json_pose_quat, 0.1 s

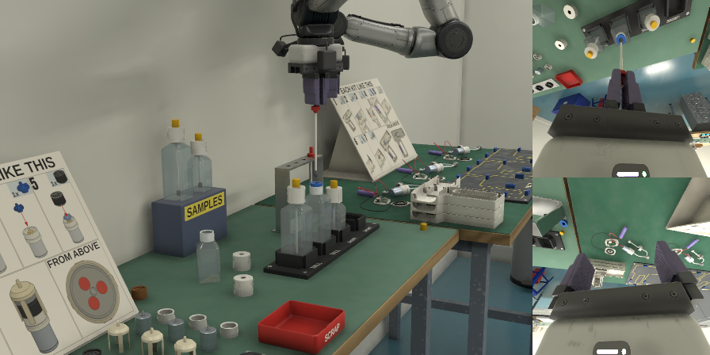R 196 -193 281, 0 0 -100, 0 -100 0, 94. L 191 317 320, 0 0 -100, -77 -64 0, 7. Base. Camera 65 1759 479, 15 -96 -21, -99 -15 -2
{"right": {"position": [0.196, -0.193, 0.281], "rotation": [0.000, -1.000, 0.000, 0.000], "gripper": 0.094}, "left": {"position": [0.191, 0.317, 0.320], "rotation": [0.001, 0.906, -0.423, 0.000], "gripper": 0.007}, "base": [0.000, 0.000, 0.000]}

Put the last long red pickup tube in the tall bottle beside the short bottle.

{"right": {"position": [0.196, -0.193, 0.282]}, "left": {"rotation": [0.001, 0.906, -0.424, -0.001], "gripper": 0.000}}
